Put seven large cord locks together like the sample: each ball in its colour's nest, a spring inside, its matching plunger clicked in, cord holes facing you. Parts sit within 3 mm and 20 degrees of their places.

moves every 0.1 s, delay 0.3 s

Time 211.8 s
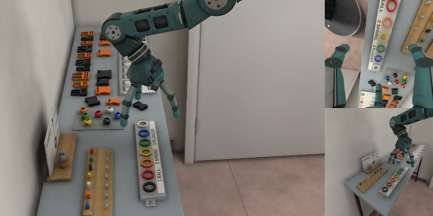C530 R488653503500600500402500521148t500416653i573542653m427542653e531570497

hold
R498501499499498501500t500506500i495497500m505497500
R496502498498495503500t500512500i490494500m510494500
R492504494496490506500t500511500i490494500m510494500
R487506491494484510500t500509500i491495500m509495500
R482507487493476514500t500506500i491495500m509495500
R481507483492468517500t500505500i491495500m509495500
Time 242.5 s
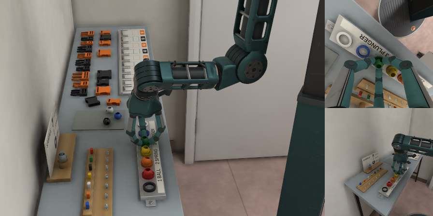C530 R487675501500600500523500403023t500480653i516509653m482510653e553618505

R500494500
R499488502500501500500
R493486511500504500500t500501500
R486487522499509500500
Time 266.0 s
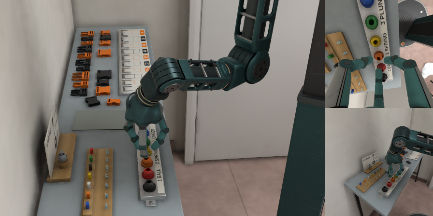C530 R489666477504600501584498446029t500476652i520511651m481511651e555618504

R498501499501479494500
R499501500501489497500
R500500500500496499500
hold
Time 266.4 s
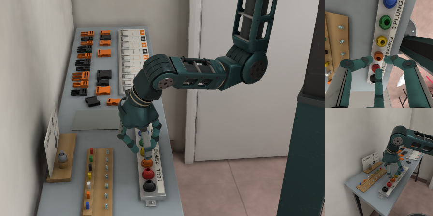C530 R488666476513599506597488481033t500475653i521512652m479512653e553618503

hold
hold
R502508501
R503515501
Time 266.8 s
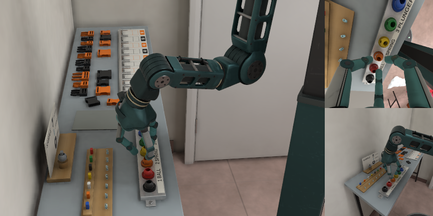C530 R487667476515598508598485491034t500475653i522513652m478513653e552618503

R503516501
R502513501
R501509501
R501505501
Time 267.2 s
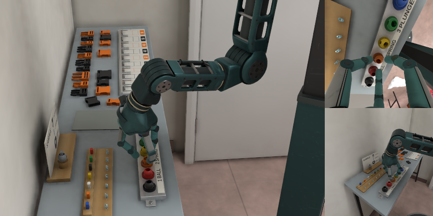C530 R488671477516598508598485491034t500475653i522513652m478513653e553618503

R500502500
hold
hold
hold
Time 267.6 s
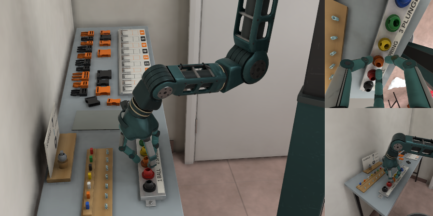C530 R489674477515598508598485491034t500475653i522513652m478513653e554618504

Rt500505500i496498500m505497500
hold
Rt500506500i496497500m505497500
Rt500505500i496497500m505497500
Rt500505500i496497500m505497500
Rt500506500i495497500m505497500
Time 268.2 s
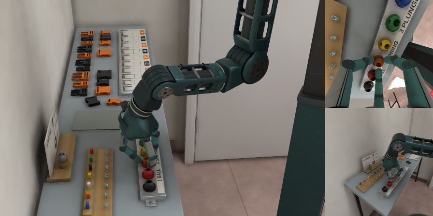C530 R489674477515598508598485491027t500478653i519511653m481511653e554618504

Rt500503498i496498497m504497497
Rt500505496i492496495m508495495
hold
R500498500i493496497
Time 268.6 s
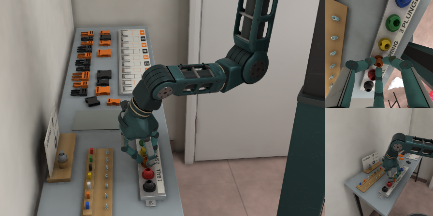C530 R488674477515599508599485491020t500483653i517510653m484509654e554618504

R501497500499501503500t500505498m507496496
R501498501497503508500
R502500502495504512500
R503500502494504513500
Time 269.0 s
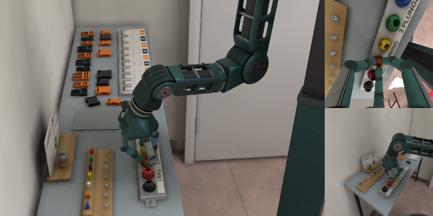C530 R489674477515598508598485491018t500483652i516509652m485509653e554618504

R503500501494505513500
R502500501494505514500
R501500501495503511500
R501500500497501505500
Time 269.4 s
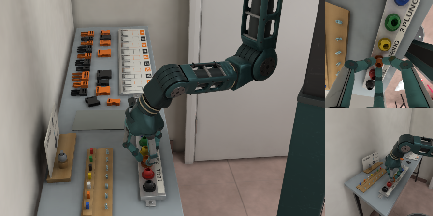C530 R489673477501600501599499486018t500483652i516509652m485509652e562618509

hold
hold
hold
R500502500
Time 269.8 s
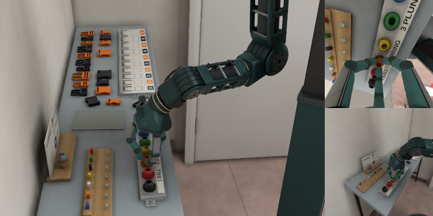C530 R489673477486599494597513481018t500483652i516509652m485509652e569617514

R500503500
hold
hold
Rt500502499i497498498m503498498
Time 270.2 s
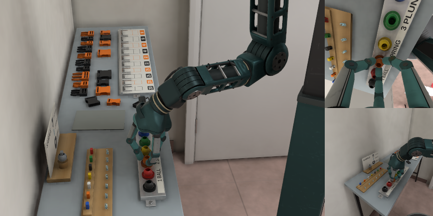C530 R489674477486599494597513481018t500483652i516509652m485509652e569617514

Rt500501500i500500501m501500500
Rt500499500i501501500m499500500
Rt500498500i502501500m499501500
R500502500t500498500i502501500m498501500
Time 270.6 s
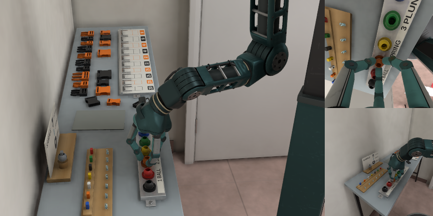C530 R489674477486599494597513481019t500483652i516509652m485509652e569617514

Rt500497500i503502501m498501500
Rt500494500i508505501m494503500
Rt500494500i510506501
Ri510506502
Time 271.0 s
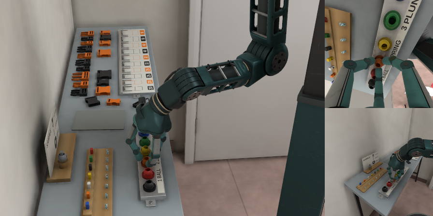C530 R489674477486599494597512481022t500480652i516509651m483510653e569617514

Ri502501501
R500496501
R501491501i497498500
R502485501
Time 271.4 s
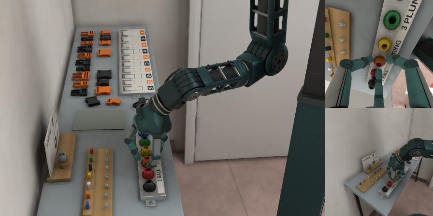C530 R489674477486599494597512481037t500474652i525514652m478513653e569617514

R503479501
R503481501
hold
R500498500
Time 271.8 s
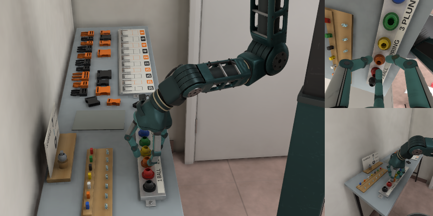C530 R490671477486599494597513481036t500474652i523513653m477513653e570617514

hold
hold
R500500500500502500500t500501500i499500500m501500500
R499499502500505499500
R498499506500514497500
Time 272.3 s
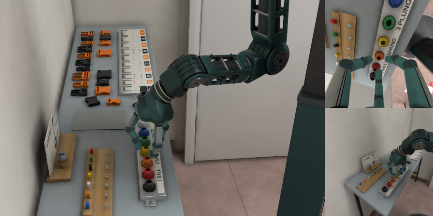C530 R490666478486599494597513481036t500474652i523513653m477513653e570617514

R497500510500523496500
R496501512500527496500
R496501512500527495500
R497501512500526495500
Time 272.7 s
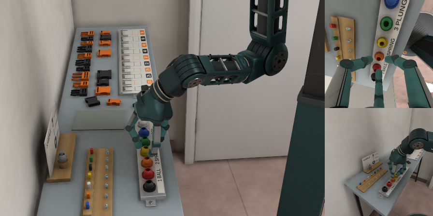C530 R490666479488599496595511471034t500475652i522513653m478513653e568617513

R497500512500526495500
R496500513500528495500
R496501511500526495500
R497502508501518497500
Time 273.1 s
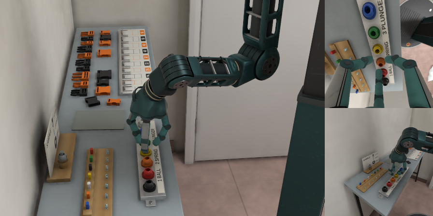C530 R489666484493600499577504437034t500475652i522513653m478513653e562618508

R499502504501508498500
R500501501500502499500
hold
hold
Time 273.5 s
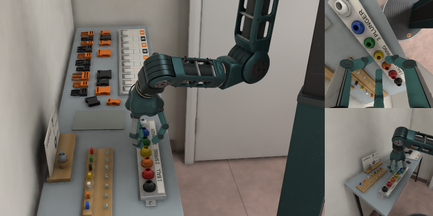C530 R487666489499600500550500414034t500475652i522513653m478513653e554618504

R500508500
R500515500
R500516500
R500513500
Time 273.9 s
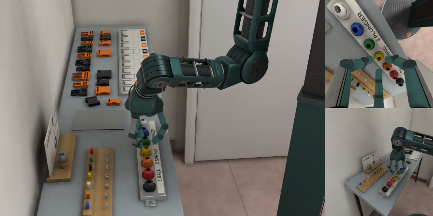C530 R487667489500600500549500413034t500475652i522513653m478513653e554618504

R500509500
R501505500
R500502500
hold
